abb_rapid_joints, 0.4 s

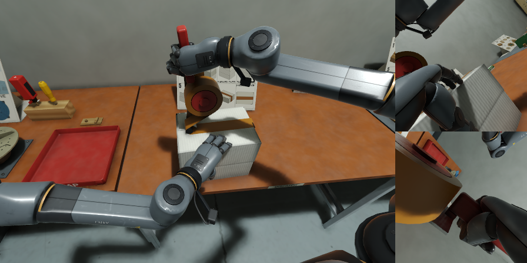R joints 59 83 -56 113 -35 14 32, 611 -87 1239, 95 29 -10, -31 94 -18, 0, tips 29 72 88, 26 68 119, 6 32 75, -12 26 69. L joints 65 39 -99 120 -32 -54 107, 422 -161 990, 44 -47 -76, -54 55 -64, 89, tips 17 6 123, 28 -100 124, 6 -101 124, -17 -99 121. Torso joints 686. Base. Head -14 46. Camera 126 -19 1442, 68 -17 -72, -25 -97 0
T_ROB_R: MoveAbsJ [59.2,82.8,-56.3,112.6,-35.0,13.6,32.1], vmax, fine, tool0;
T_ROB_R: g_MoveTo 0.0;
T_ROB_R: Set_thumb [29.3,71.7,88.1];
T_ROB_R: Set_index [25.6,67.6,118.6];
T_ROB_R: Set_middle [5.6,32.0,74.8];
T_ROB_R: Set_ring [-11.8,26.3,69.4];
T_ROB_L: MoveAbsJ [64.9,38.9,-99.1,120.3,-31.6,-53.6,106.5], vmax, fine, tool0;
T_ROB_L: g_MoveTo 89.4;
T_ROB_L: Set_thumb [16.9,5.6,123.5];
T_ROB_L: Set_index [28.4,-99.6,124.5];
T_ROB_L: Set_middle [5.6,-101.0,124.4];
T_ROB_L: Set_ring [-17.2,-98.7,121.0];
Set_torso [685.6];
Set_base [0.0,0.0,0.0];
Set_head [-14.2,45.8];

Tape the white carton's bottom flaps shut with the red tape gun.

T_ROB_R: MoveAbsJ [82.5,76.6,-77.5,108.6,-48.3,9.8,50.1], vmax, fine, tool0;
T_ROB_R: Set_thumb [31.9,87.7,71.1];
T_ROB_R: Set_index [24.6,53.4,114.6];
T_ROB_R: Set_middle [5.6,31.5,68.0];
T_ROB_R: Set_ring [-11.7,26.8,64.7];
T_ROB_L: MoveAbsJ [65.2,38.8,-99.5,119.8,-29.4,-52.8,106.0], vmax, fine, tool0;
T_ROB_L: g_MoveTo 74.2;
T_ROB_L: Set_thumb [17.2,6.0,123.7];
T_ROB_L: Set_index [27.4,-91.6,126.5];
T_ROB_L: Set_middle [5.6,-90.3,125.5];
T_ROB_L: Set_ring [-17.4,-96.9,121.8];
